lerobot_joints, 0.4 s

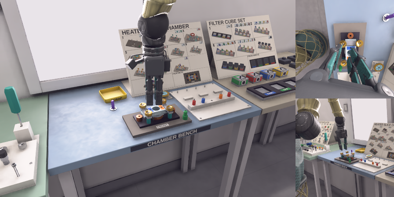R joints 146 -3 -7 126 18 -21 126, 588 -258 106, 0 0 -100, 54 -84 0, 26. Torso joints 602. Base. Camera 298 285 440, 44 -76 -48, -87 -49 -2
{"j1.pos": 145.9, "j2.pos": -3.1, "j3.pos": -6.6, "j4.pos": 126.1, "j5.pos": 18.2, "j6.pos": -21.0, "j7.pos": 126.5, "grip.pos": 23, "t1.pos": 601.6, "forward.pos": 0.0, "left.pos": 0.0, "turn_left.pos": 0.0}

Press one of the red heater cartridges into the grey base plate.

{"j1.pos": 147.1, "j2.pos": 5.1, "j3.pos": -6.1, "j4.pos": 127.9, "j5.pos": -2.3, "j6.pos": -19.0, "j7.pos": 102.5, "grip.pos": 24, "t1.pos": 601.9, "forward.pos": 0.0, "left.pos": 0.0, "turn_left.pos": 0.0}
